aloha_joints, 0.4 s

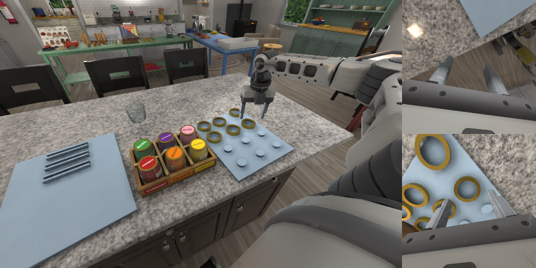R joints 96 78 -103 81 -88 84 -142, 416 -519 63, 0 0 -100, -58 -82 0, 74. L joints 115 77 -105 117 -81 96 -10, 363 342 154, 0 0 -100, -76 -65 0, 62. Torso joints 353. Base. Head -35 42. Camera 109 -48 425, 61 -43 -66, -58 -82 0
[2.005, 1.347, -1.830, 2.038, -1.410, 1.674, -0.176, 0.57, 1.678, 1.369, -1.789, 1.415, -1.537, 1.463, -2.485, 0.67, 0.353, 0.000, 0.000, 0.000, -0.613, 0.727]

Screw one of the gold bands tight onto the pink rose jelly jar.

[2.005, 1.347, -1.830, 2.038, -1.410, 1.674, -0.176, 0.57, 1.662, 1.356, -1.794, 1.398, -1.534, 1.443, -2.492, 0.67, 0.353, 0.000, 0.000, 0.000, -0.612, 0.727]
